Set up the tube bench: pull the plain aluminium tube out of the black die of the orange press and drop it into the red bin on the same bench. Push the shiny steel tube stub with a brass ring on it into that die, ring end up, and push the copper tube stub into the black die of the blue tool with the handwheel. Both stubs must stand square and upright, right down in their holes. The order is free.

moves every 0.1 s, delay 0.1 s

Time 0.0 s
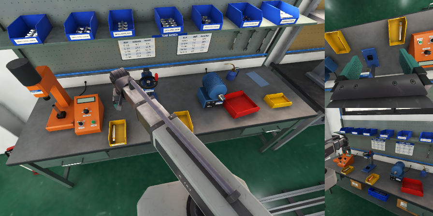C550 R456654380500600500402500482094e471606359

hold
B500505500
B500518500
B500534500
B500546501
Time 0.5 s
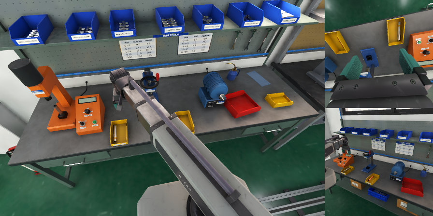C550 R456654379500600500402500482094e471606359

B500551501
B500550501
B501541500
B501526500
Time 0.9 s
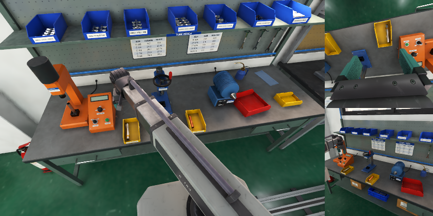C550 R456654380500600500402500482094e474606360

hold
hold
hold
hold
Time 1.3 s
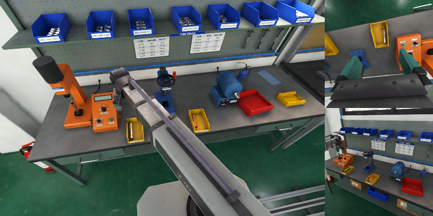C550 R456654380500600500402500482094e470606359

hold
hold
hold
hold
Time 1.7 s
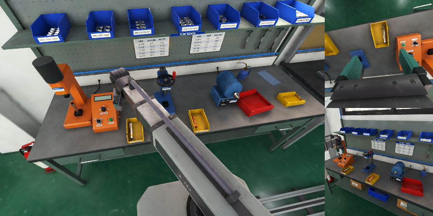C550 R456654380500600500402500482094e471606359

hold
hold
R513500503501500500500
R526500505502500501500
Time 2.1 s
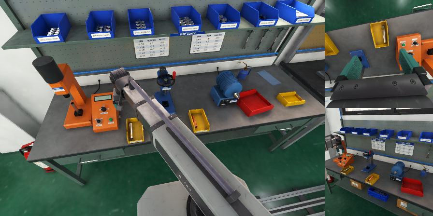C550 R458654380500600501402500482094e472606359

R541500508503500502500
R551500510504500502500
R556500511504501502500
R556500510505501501500
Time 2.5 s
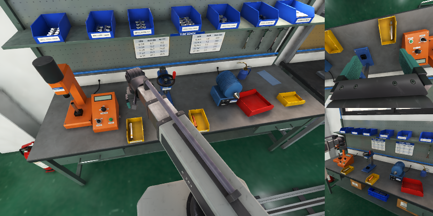C550 R474654383497600505402498482094e485606359

R557499510505500501500
R556499509505500501500
R556499509505501501500
R557499509506501500500
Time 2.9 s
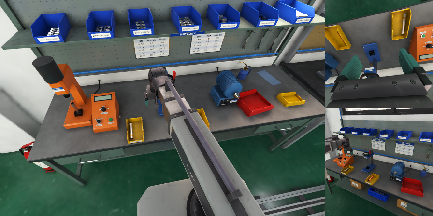C550 R498654387495599511402497482094e506606358

R557499509506501500500
R557498508506501500500
R557498508506501500500
R557498508506501500500
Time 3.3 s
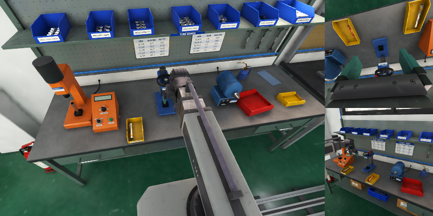C550 R524653391493598520401497483094e530606356

R557497508506501500500
R558497508507502499500
R558497507507502499500
R556497507507502499500
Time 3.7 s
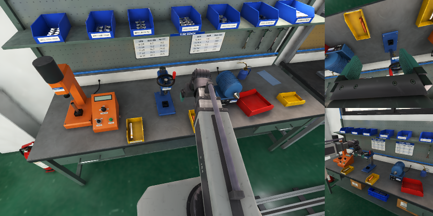C550 R545652394493596528401498485094e544606356

R549497506506501499500
R541498505505501499500
R530498503503501499500
R521499503502501499500
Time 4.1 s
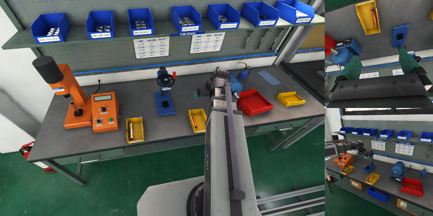C550 R564651396494593535401499486094e560606354

R511499502
hold
hold
hold
R500501500
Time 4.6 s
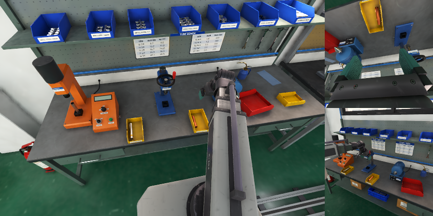C550 R568651397495593537401500487094e564606355

R500504500e500504499
R500509500e500509499
R500514500501500500500e500514499
R500519500e500519499
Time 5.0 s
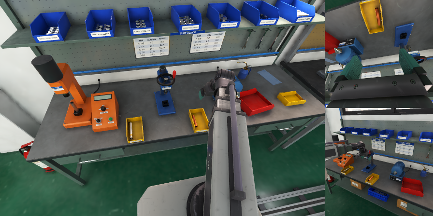C550 R568651397495593537401500487094e564605355

R500523500e500522500
R500527500e500523502
R500530500e500523503
R500530500e500523503
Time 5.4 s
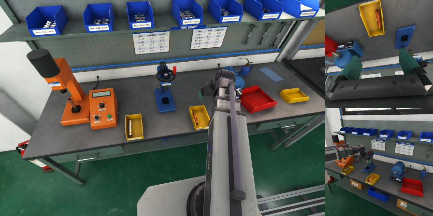C550 R568651397495593537401500487094e564604354

R500528500e500523501
R500529500e500523501
R500529500e500523501
R500529500e500523501
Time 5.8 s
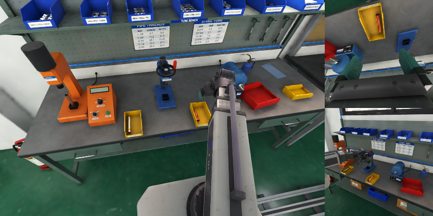C550 R568651397495593536401500487094e564604355

R500529500e500523501
R500528500e500523501
R500528500e500523501
R500528500e500523501
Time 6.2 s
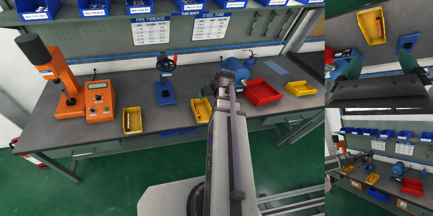C550 R568651397495593536401500487094e564604355

R500530500e500523501
R500529500e500523501
R500528500e500523501
R500528500e500523501
